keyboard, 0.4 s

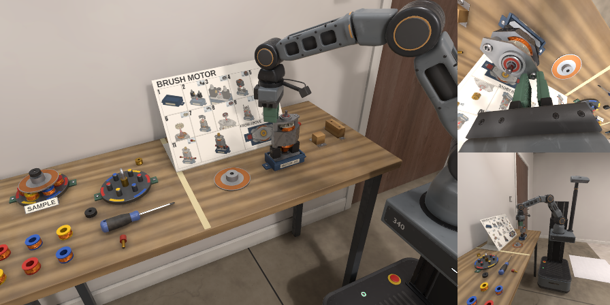R 100 461 873, 1 100 -1, -34 -1 -94, 14. Base. Camera 634, -3 56 83, 100 6 0

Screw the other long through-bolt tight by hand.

> d2 r1 s12 k1 q51 x1
